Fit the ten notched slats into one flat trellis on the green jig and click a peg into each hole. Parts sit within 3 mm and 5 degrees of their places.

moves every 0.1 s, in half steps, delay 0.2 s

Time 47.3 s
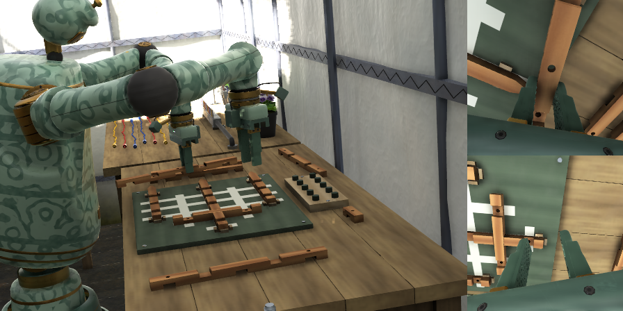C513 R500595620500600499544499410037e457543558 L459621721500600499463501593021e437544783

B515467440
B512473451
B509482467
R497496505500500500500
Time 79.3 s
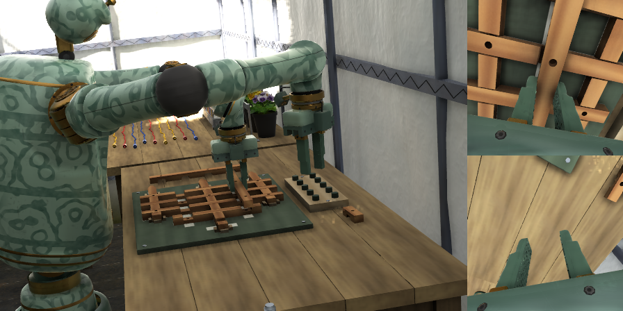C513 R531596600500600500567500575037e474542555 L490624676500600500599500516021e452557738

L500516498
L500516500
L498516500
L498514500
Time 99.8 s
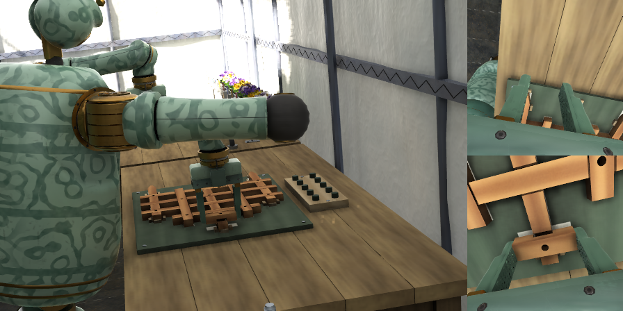C513 R480628630500600499599501517069e518561570 L432595746500600500599500516037e359548744

R500514500
R498512500
R498508498
hold
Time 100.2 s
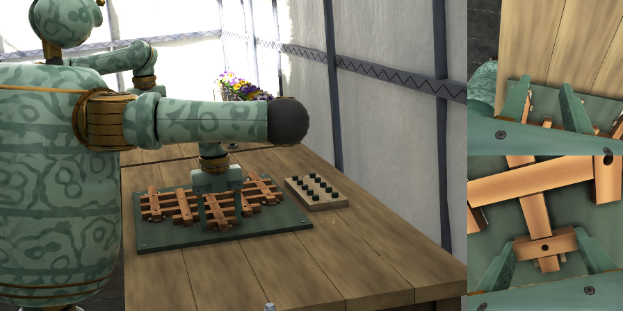C513 R480630630500600499599501517069e518563570 L432595746500600500599500516037e359548744

hold
R500504498
R500502498500500500512
R500500498
hold
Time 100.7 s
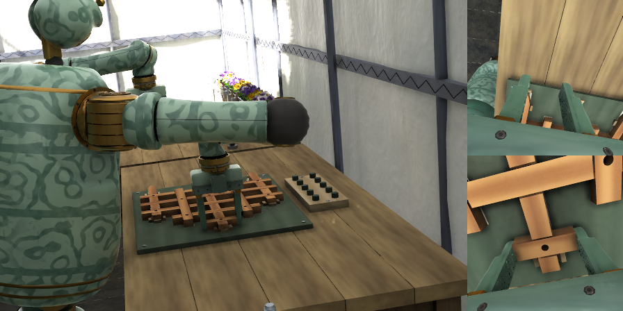C513 R480630630499600500599501517070e518563570 L432595746500600499599500516037e359548744

hold
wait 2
R500482500
R503462504
R522442516
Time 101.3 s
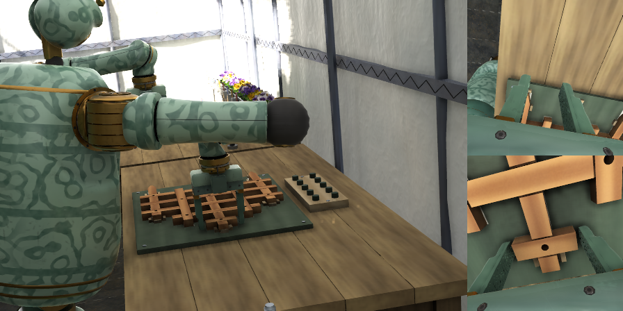C513 R480630630499600499599501517081e518562570 L432595746500600500599500516037e359548744

R543436532500500500460
R569448550500500500460
R586468563500500500460
R595486569500500500483
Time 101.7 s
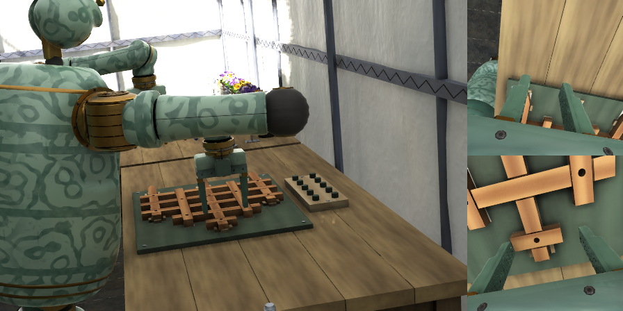C513 R486619635500600500599501517063e518556571 L432595746500600500599500516037e359548744

R597494571
R599498570
R599500570
R597502571
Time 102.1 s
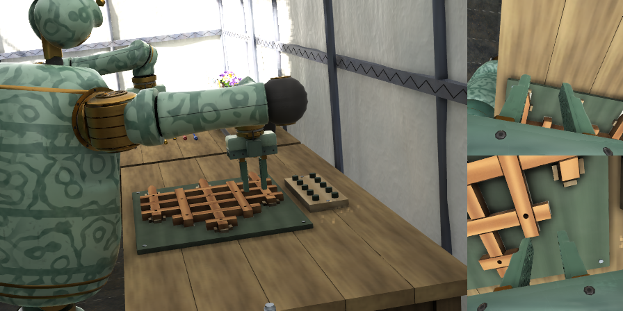C513 R506616650499600499599501517031e518553580 L432595746500600500599500516037e359548744

R593506567
R579510558
R564514547
R545518532
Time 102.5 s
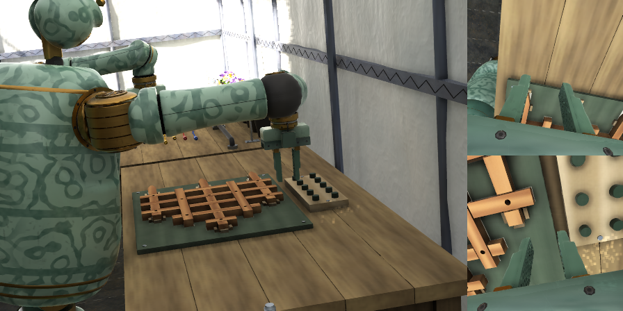C513 R526616664498600499599502517031e515554595 L432595746500600500599500516037e359548744

R528520517
R512514508
hold
hold
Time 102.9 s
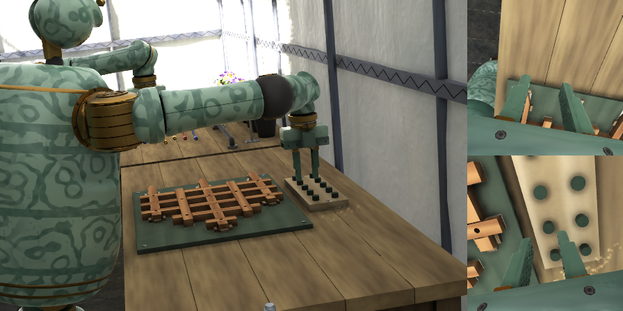C513 R534620670499600500599501517031e513556602 L432595746500600500599500516037e359548744

hold
R500500498
hold
R500502498
hold
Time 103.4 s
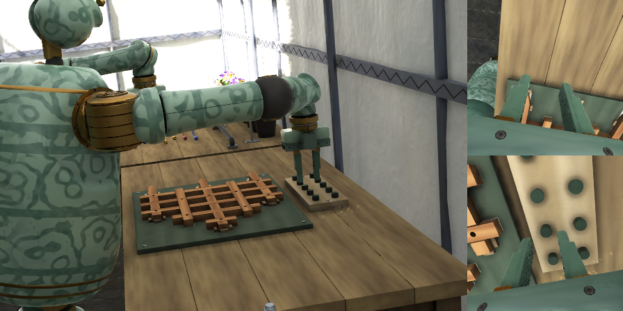C513 R534620670499600500599501517031e513556602 L432595746500600500599500516037e359548744

hold
hold
R500510500
R500522500502500498500
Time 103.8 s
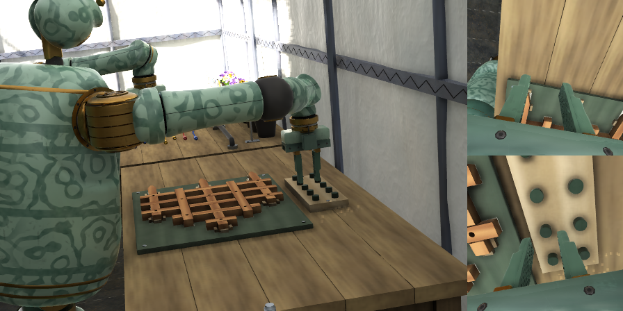C513 R534620670500600500599500517031e513556602 L432595746500600500599500516037e359548744

R500530500
R502530500502500500495
R500524498
R498516498
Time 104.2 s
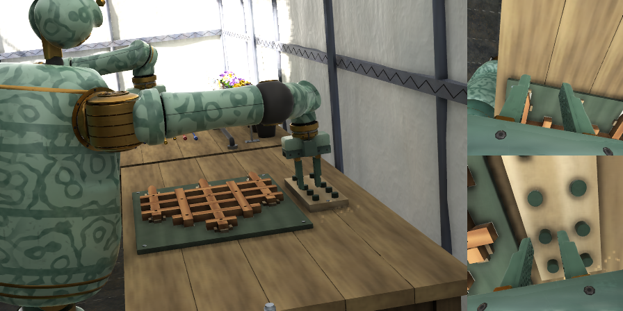C513 R535626670500600501599500517026e513559602 L432595746500600500599500516037e359548744

R498508500
hold
hold
R500498498500500500474
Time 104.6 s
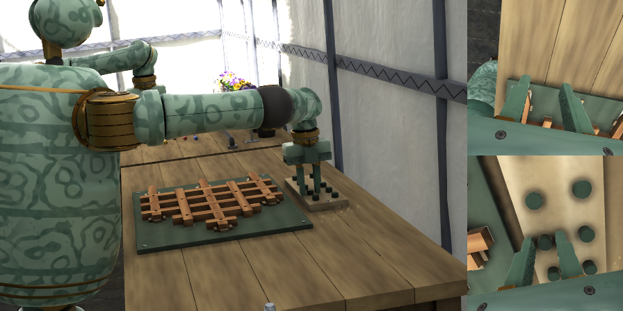C513 R534629670500600501599500517026e513561602 L432595746500600500599500516037e359548744

hold
hold
hold
hold
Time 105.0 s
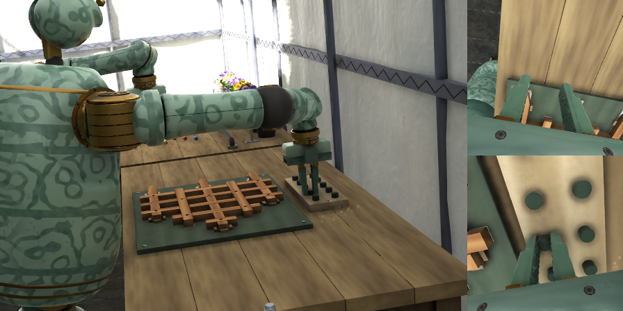C513 R534629670500600501599500517015e513561602 L432595746500600500599500516037e359548744

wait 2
R500482500
R496462501
R478442500
R455436501
R425452500
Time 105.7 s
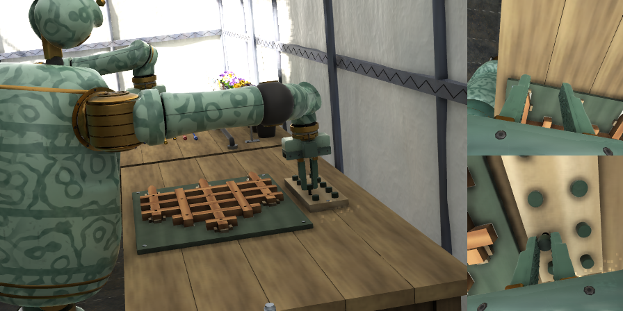C513 R533622670500600501599500517015e514557601 L432595746500600499599500516037e359548744

R405478502
R407500502
R423512501498500502500
R447520500
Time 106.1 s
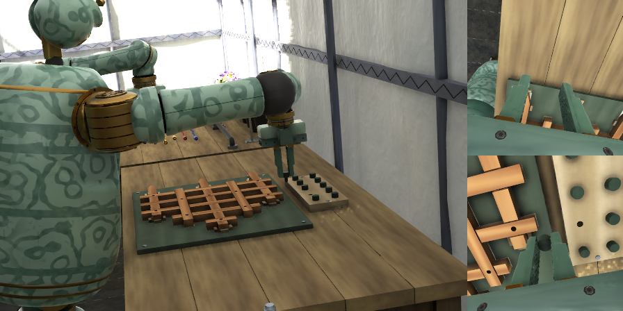C513 R516616671501600501599499517015e514553598 L432595746500600499599500516037e359548744

R469524500
R488516500
hold
hold
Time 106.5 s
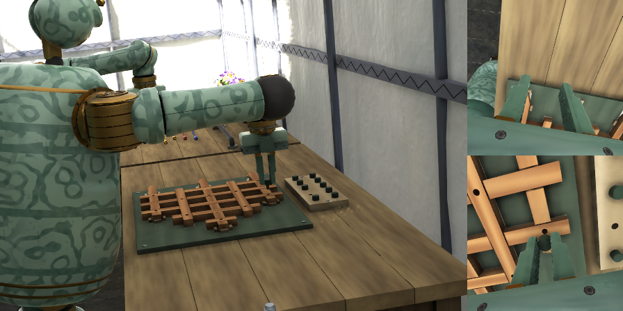C513 R508620671500600500599500517015e514556599 L432595746500600500599500516037e359548744

R500506500
R502512500
R502518500
R500516500
R500510500
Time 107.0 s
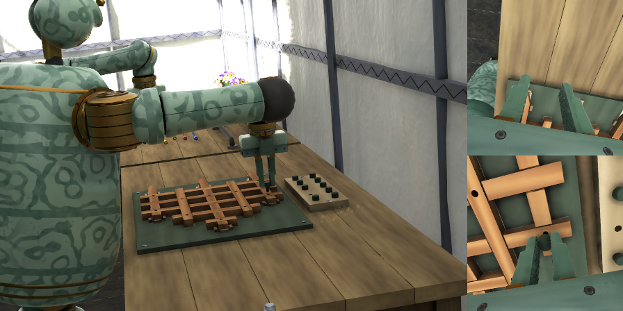C513 R509622671500600500599500517015e514557600 L432595746500600500599500516037e359548744

hold
hold
hold
R500512500
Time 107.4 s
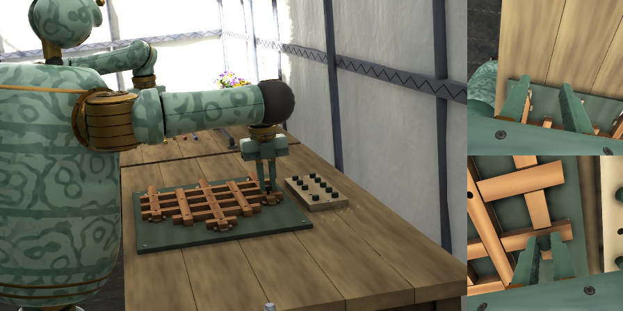C513 R509624671500600500599500517015e514558600 L432595746500600500599500516037e359548744

R500522500
R500528500
R500528500 L500500500
R500528498
R500526498
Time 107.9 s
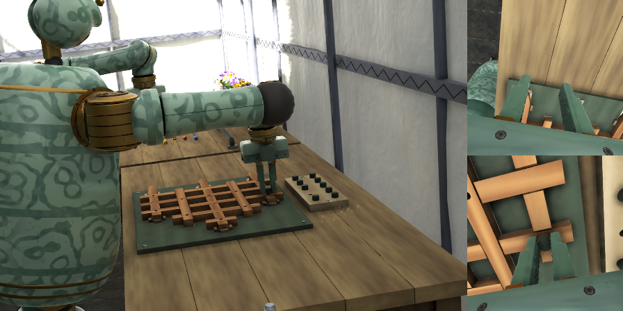C513 R509625671500600500599500517015e514559600 L432595746500600500599500516037e359548744

hold
hold
R500512498
R500506498498500500516
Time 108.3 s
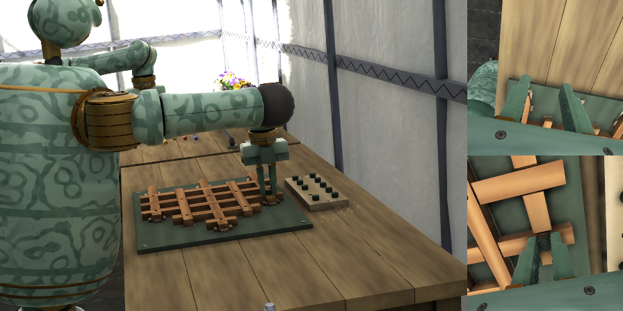C513 R509626671500600501599500517015e514560600 L432595746500600500599500516037e359548744

R500504498
hold
hold
hold
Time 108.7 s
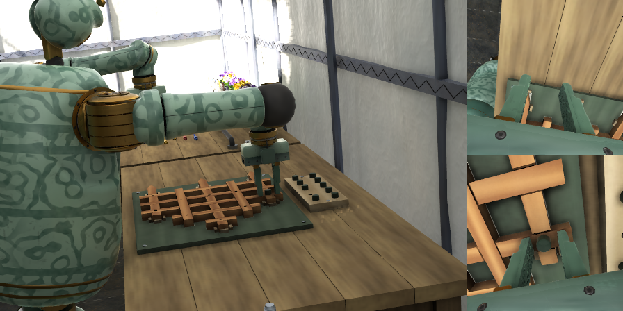C513 R509627671500600500599500517031e514559600 L432595746500600500599500516037e359548744

hold
R498486500
R502470502
R523452512
R545448522
R568460534
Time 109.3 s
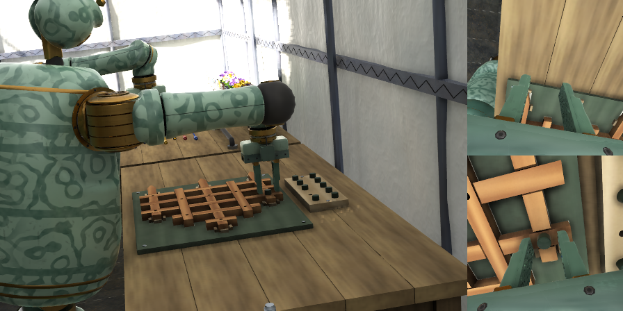C513 R509623671500600500599500517031e514556601 L432595746500600500599500516037e359548744

R583482539
R578502536
R565512528
R540520519
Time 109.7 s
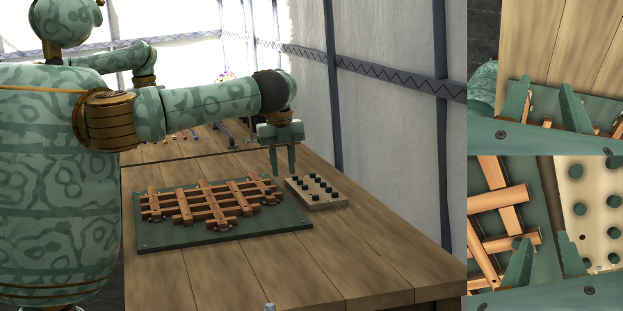C513 R524616679499600500599501517031e510554610 L432595746500600500599500516037e359548744

R522522510
R511514504
hold
R500500500
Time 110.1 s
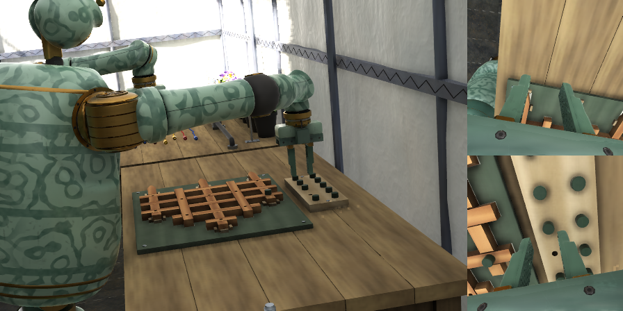C513 R532620682499600500599501517031e507557615 L432595746500600500599500516037e359548744

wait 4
R498498500
hold
hold
hold
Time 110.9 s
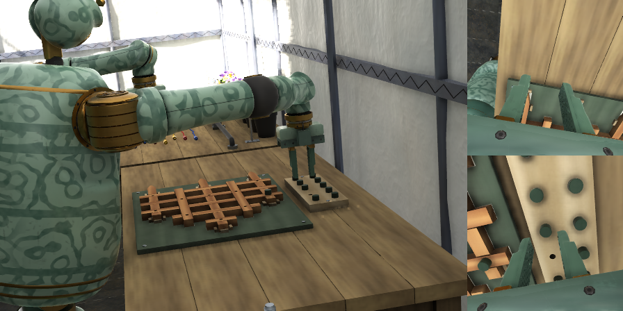C513 R532620683500600500599500517031e507557616 L432595746500600500599500516037e359548744

R500512500
R502524500502500500500
R502532500
R502530500500500500494
R498524500500500500500
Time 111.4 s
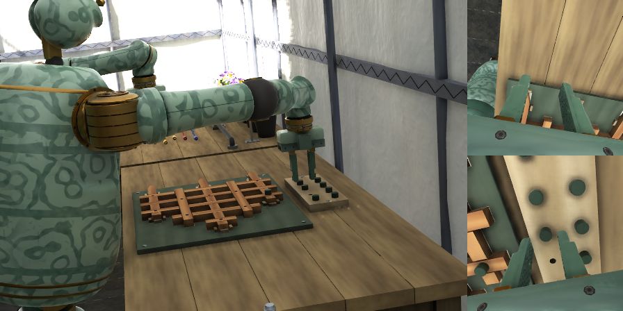C513 R533624683500600501599500517031e506559616 L432595746500600500599500516037e359548744

R498516500
R500508498
hold
hold
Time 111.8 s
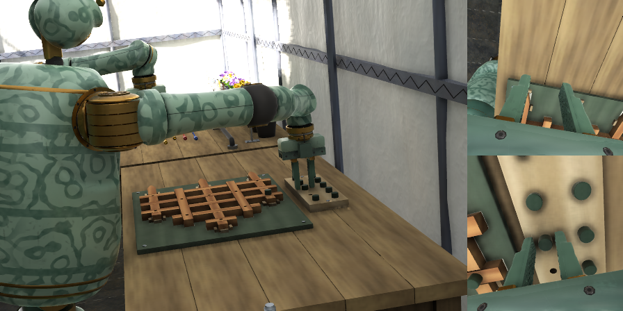C513 R532629683500600501599500517025e506561616 L432595746500600500599500516037e359548744

R500500498500500500475
hold
hold
R498498500
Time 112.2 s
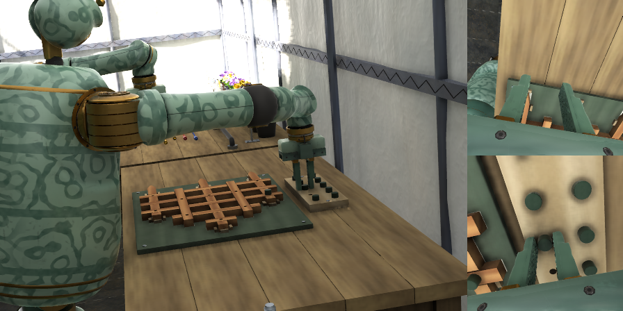C513 R533629683500600501599500517015e506562616 L432595746500600500599500516037e359548744

hold
hold
hold
R500482498
R498464500
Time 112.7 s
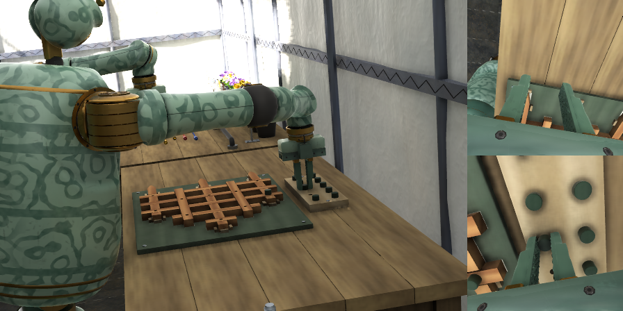C513 R532629683500600501599500517015e506561616 L432595746500600500599500516037e359548744

R484446511
R465440527
R438452547
R418472561
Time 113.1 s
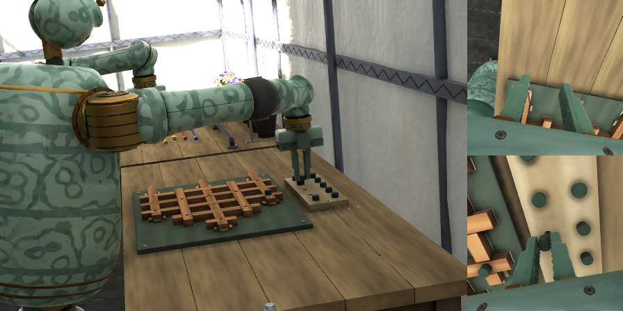C513 R529619685500600501599500517015e506556617 L432595746500600500599500516037e359548744

R411490566
R415500564
R425508555500500500500
R441514544
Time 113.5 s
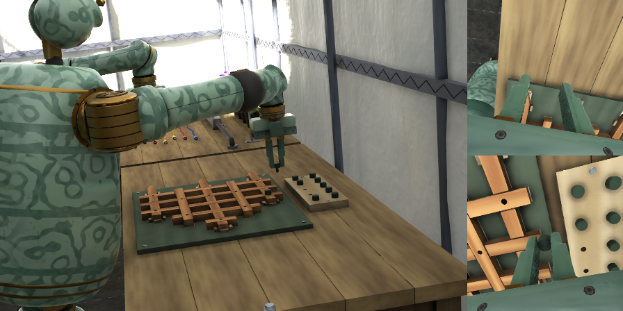C513 R512616698500600500599500517015e497554628 L432595747500600500599500516037e359548744

R461518528500500500500
R479520516
R491514506
hold
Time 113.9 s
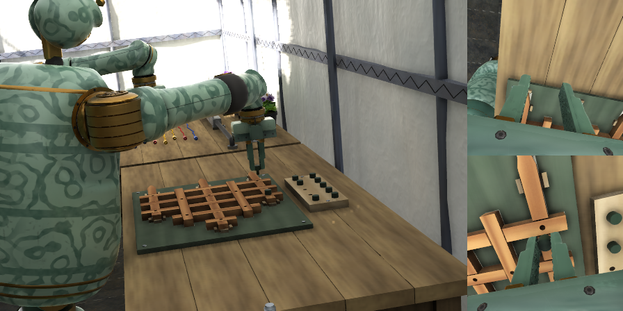C513 R503620705500600500599500517015e490557635 L432595746500600500599500516037e359548744

hold
hold
hold
R500504502
R500510502
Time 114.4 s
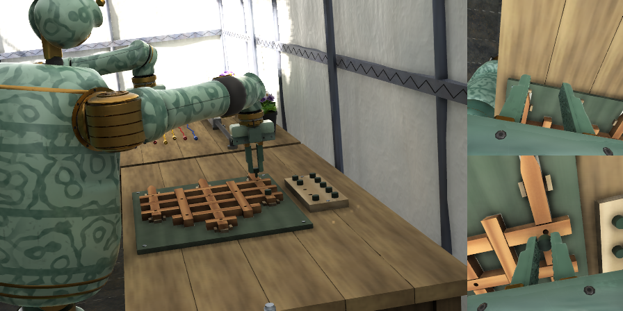C513 R503620706500600500599500517015e490557635 L432595746500600500599500516037e359548744

R500516502
R500518500
hold
hold
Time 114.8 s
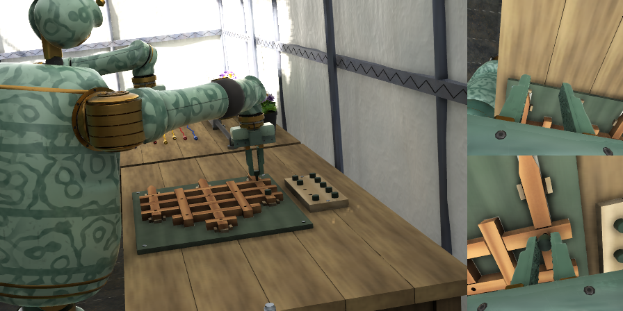C513 R503623706500600500599500517016e489559636 L432595746500600500599500516037e359548744

hold
R500510498
R500518498
R500524498
R500526500
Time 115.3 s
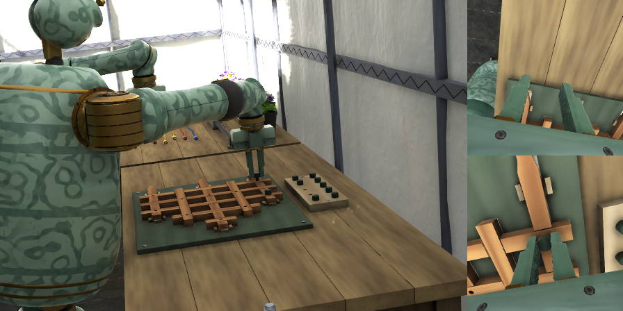C513 R503625706500600500599500517015e489560636 L432595746500600500599500516037e359548744

R500524500
hold
hold
R500512500
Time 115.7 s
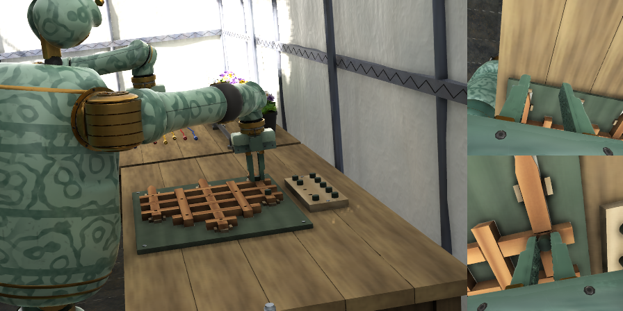C513 R503626706500600500599500517015e488561636 L432595746500600500599500516037e359548744

R500506500500500500516
hold
hold
R498502498
hold
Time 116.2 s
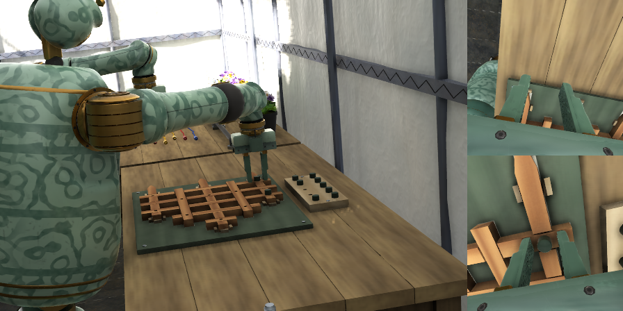C513 R503627706500600500599500517031e489561636 L432595746500600500599500516037e359548744

hold
R500484498
R503466493
R521452469
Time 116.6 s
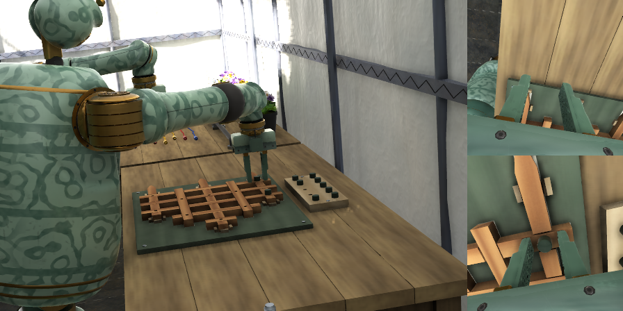C513 R503626706500600500599500517031e489561635 L432595746500600500599500516037e359548744

R539452441
R559464417e577478416
R569480403e575490402
R573492396
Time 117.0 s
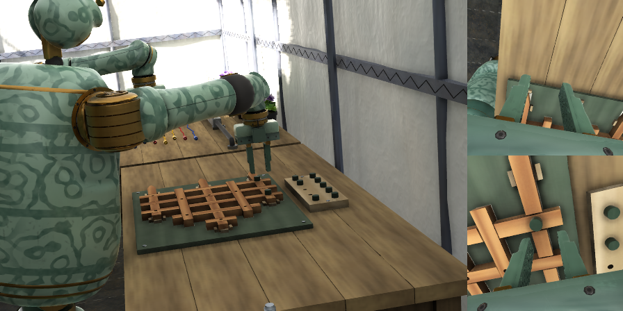C513 R509618698500600501599500517031e501555624 L432595746500600499599500516037e359548744

R573496396
R569500397
R566504401498500500500
R558508413
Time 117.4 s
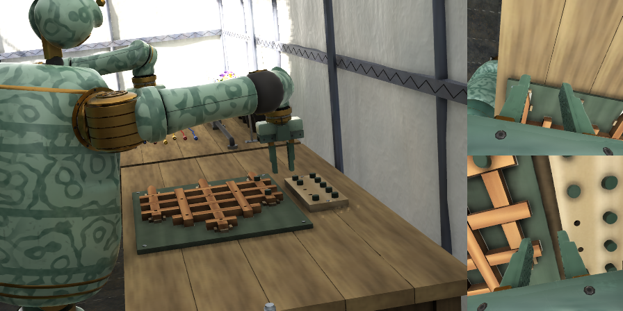C513 R523616677500600501599500517031e513553603 L432595746500600499599500516037e359548744

R549512429
R534516453
R519518472
R508512486
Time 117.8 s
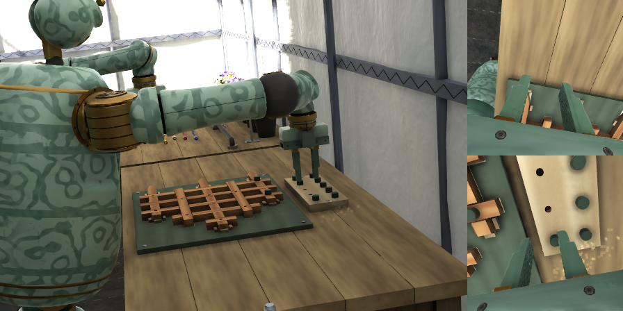C513 R535618661500600500599500517031e516554591 L432595746500600499599500516037e359548744

hold
hold
hold
R498512498
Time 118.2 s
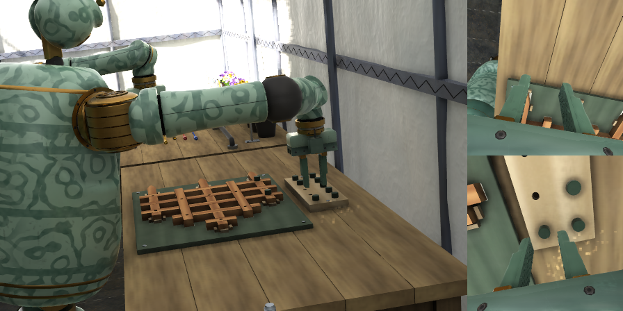C513 R537620658500600500599500517031e517555589 L432595746500600500599500516037e359548744

R498524498
R497532496
R498530498500500500494
R498526498
R500518500
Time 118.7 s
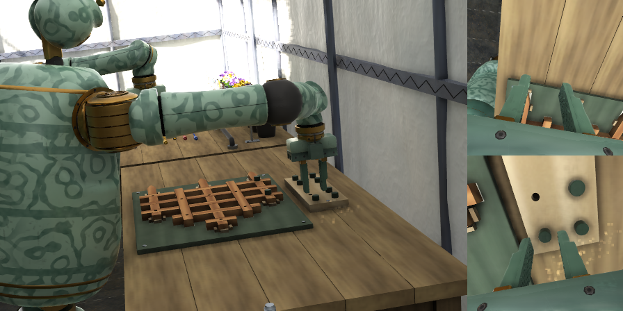C513 R536625658500600500599500517028e517558590 L432595746500600500599500516037e359548744

R500510500
hold
hold
R500498498502500500475
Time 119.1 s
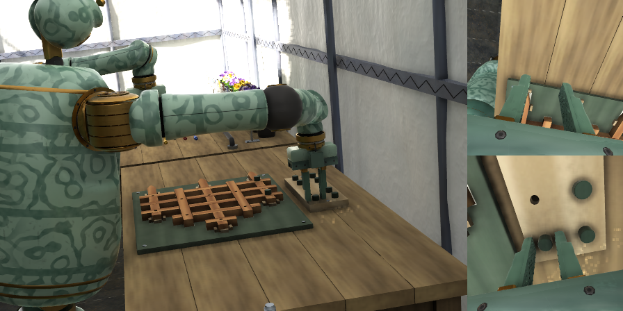C513 R536629658500600500599500517025e516559590 L432595746500600500599500516037e359548744

hold
R500498498500500500500
R498498500
hold
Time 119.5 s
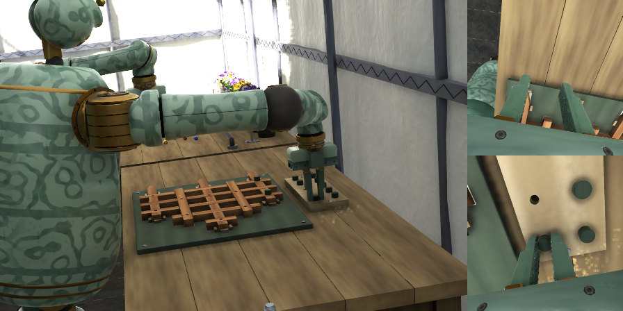C513 R536629658500600501599500517015e517559590 L432595746500600500599500516037e359548744

hold
hold
R500478498
R495456497
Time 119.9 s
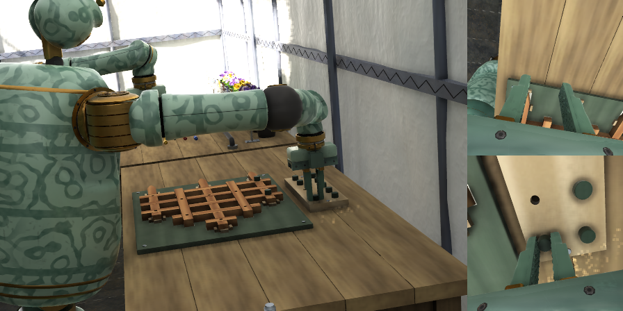C513 R536629658500600500599500517015e517559590 L432595746500600500599500516037e359548744

R469442486
R435440470
R406456455
R388476447
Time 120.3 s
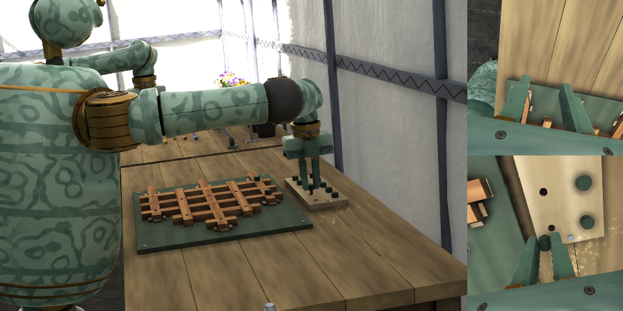C513 R530618655501600501599499517015e518554584 L432595747500600499599500516037e359548744

R381494442
R378498440
R379502442
R381504444
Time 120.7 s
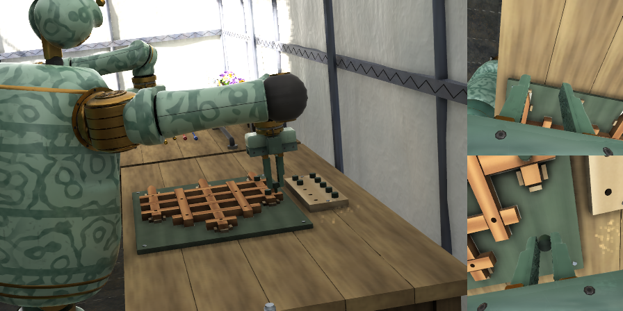C513 R507615644501600501599499517015e518552572 L432595746500600499599500516037e359548744

R394508449
R412514458
R437520472
R462524483
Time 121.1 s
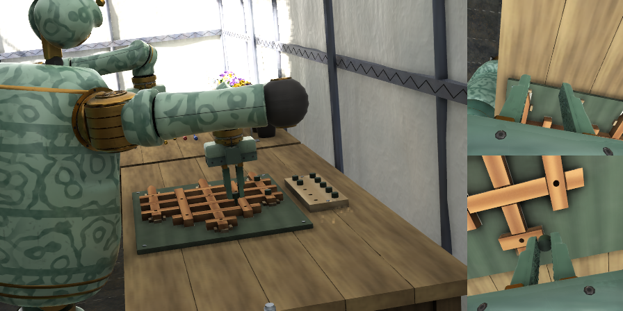C513 R485617633501600501599499517015e518554569 L432595746500600499599500516037e359548744

R482516491
hold
hold
hold
